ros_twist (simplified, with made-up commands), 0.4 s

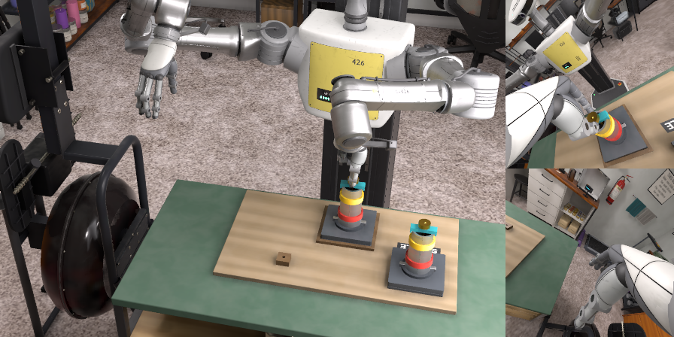R 594 -320 1121, 0 0 -100, 100 0 0, 104, tips 9 -10 133, 25 112 135, 7 113 135, -11 113 131. L 592 170 1028, 0 -1 -100, 96 26 0, 10, tips 15 -31 134, 17 -66 135, 7 -49 67, -11 -47 60. Base. Camera 1946 520 2029, -75 -33 -58, -40 92 -1

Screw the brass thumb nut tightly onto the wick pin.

right_twist: {linear: {x: -0.001, y: -0.001, z: 0.000}, angular: {x: 0.00, y: 0.00, z: 0.00}}
right_gripper: {position: 0.104}
right_thumb: {thumb_x: 0.000, thumb_y: 0.000, thumb_z: 0.000}
right_index: {index_x: 0.000, index_y: 0.000, index_z: 0.000}
right_middle: {middle_x: 0.000, middle_y: 0.000, middle_z: 0.000}
right_ring: {ring_x: 0.000, ring_y: 0.000, ring_z: 0.000}
left_twist: {linear: {x: 0.000, y: 0.001, z: 0.001}, angular: {x: -0.01, y: 0.00, z: -0.65}}
left_gripper: {position: 0.011}
left_thumb: {thumb_x: 0.000, thumb_y: 0.030, thumb_z: 0.008}
left_index: {index_x: -0.007, index_y: -0.034, index_z: 0.010}
left_middle: {middle_x: 0.000, middle_y: 0.000, middle_z: 0.000}
left_ring: {ring_x: 0.000, ring_y: 0.000, ring_z: 0.000}
cmd_vel: {linear: {x: 0.000, y: 0.000}, angular: {z: 0.000}}
